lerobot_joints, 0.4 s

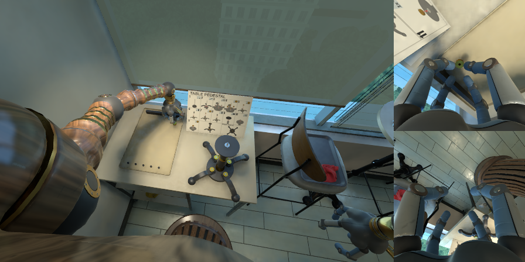R joints 107 88 -129 134 59 -65 -55, 304 -499 1128, 0 0 -100, 0 100 0, 80, tips 0 -50 179, 50 0 179, 0 50 179, -50 0 179. L joints 43 60 -102 51 72 -63 31, 753 410 936, 0 0 -100, -96 -27 0, 37, tips 0 28 179, 29 0 179, 0 -28 178, -28 0 179. Torso joints 671. Base. Camera 103 21 1902, 52 17 -84, 31 -95 0
{"right_j1.pos": 107.1, "right_j2.pos": 87.9, "right_j3.pos": -128.7, "right_j4.pos": 134.0, "right_j5.pos": 59.4, "right_j6.pos": -64.8, "right_j7.pos": -55.3, "right_grip.pos": 41, "right_thumb_x.pos": 0.0, "right_thumb_y.pos": -49.6, "right_thumb_z.pos": 179.1, "right_index_x.pos": 49.5, "right_index_y.pos": 0.0, "right_index_z.pos": 179.1, "right_middle_x.pos": 0.0, "right_middle_y.pos": 49.5, "right_middle_z.pos": 179.1, "right_ring_x.pos": -49.5, "right_ring_y.pos": 0.0, "right_ring_z.pos": 179.1, "left_j1.pos": 42.5, "left_j2.pos": 60.1, "left_j3.pos": -101.6, "left_j4.pos": 50.5, "left_j5.pos": 72.4, "left_j6.pos": -63.1, "left_j7.pos": 31.1, "left_grip.pos": 19, "left_thumb_x.pos": 0.0, "left_thumb_y.pos": 28.2, "left_thumb_z.pos": 178.5, "left_index_x.pos": 28.8, "left_index_y.pos": 0.5, "left_index_z.pos": 178.5, "left_middle_x.pos": 0.0, "left_middle_y.pos": -28.2, "left_middle_z.pos": 178.5, "left_ring_x.pos": -28.4, "left_ring_y.pos": 0.3, "left_ring_z.pos": 178.7, "t1.pos": 670.7, "forward.pos": 0.0, "left.pos": 0.0, "turn_left.pos": 0.0}

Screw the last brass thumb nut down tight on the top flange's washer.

{"right_j1.pos": 107.1, "right_j2.pos": 87.9, "right_j3.pos": -128.7, "right_j4.pos": 134.0, "right_j5.pos": 59.4, "right_j6.pos": -64.8, "right_j7.pos": -55.4, "right_grip.pos": 41, "right_thumb_x.pos": 0.0, "right_thumb_y.pos": -49.6, "right_thumb_z.pos": 179.2, "right_index_x.pos": 49.6, "right_index_y.pos": 0.0, "right_index_z.pos": 179.2, "right_middle_x.pos": 0.0, "right_middle_y.pos": 49.6, "right_middle_z.pos": 179.2, "right_ring_x.pos": -49.6, "right_ring_y.pos": 0.0, "right_ring_z.pos": 179.2, "left_j1.pos": 38.5, "left_j2.pos": 56.9, "left_j3.pos": -99.6, "left_j4.pos": 41.9, "left_j5.pos": 72.5, "left_j6.pos": -59.6, "left_j7.pos": 26.9, "left_grip.pos": 19, "left_thumb_x.pos": 0.0, "left_thumb_y.pos": 27.9, "left_thumb_z.pos": 178.5, "left_index_x.pos": 28.9, "left_index_y.pos": 0.5, "left_index_z.pos": 178.5, "left_middle_x.pos": 0.0, "left_middle_y.pos": -28.3, "left_middle_z.pos": 178.4, "left_ring_x.pos": -28.2, "left_ring_y.pos": 0.3, "left_ring_z.pos": 178.7, "t1.pos": 670.7, "forward.pos": 0.0, "left.pos": 0.1, "turn_left.pos": 0.0}
